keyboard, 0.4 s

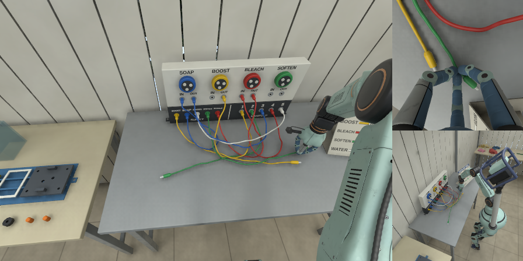R 461 647 446, 1 100 1, 71 -1 71, 1, tips 0 -8 147, 9 4 148, -7 3 147. Base. Head -6 49. Camera 675, 0 75 66, 100 0 0

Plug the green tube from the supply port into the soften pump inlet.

> r12 z3
